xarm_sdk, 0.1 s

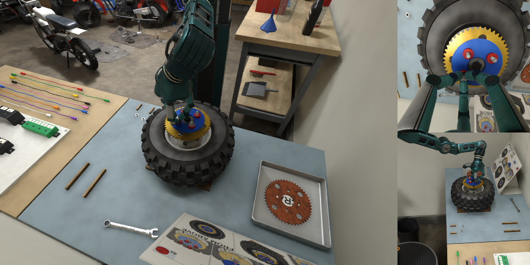R 595 30 219, 0 -1 -100, 48 88 -1, 7, tips 0 -12 152, 10 6 152, -11 6 152. Base. Camera 962 175 615, -63 -13 -77, -22 98 1
arm.set_servo_cartesian([595.0, 30.0, 219.1, -179.6, 0.0, 151.6])
arm.set_gripper_position(40)
arm.move_thumb(0.0, -11.5, 152.1)
arm.move_index(10.0, 5.8, 152.2)
arm.move_middle(-10.7, 6.2, 151.8)
base.move(0.0, 0.0, 0.0)

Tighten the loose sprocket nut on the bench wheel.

arm.set_servo_cartesian([595.8, 29.6, 219.8, -180.1, 0.1, 149.4])
arm.set_gripper_position(41)
arm.move_thumb(0.0, 6.6, 141.6)
arm.move_index(-13.3, -7.8, 134.9)
arm.move_middle(12.2, -7.2, 136.1)
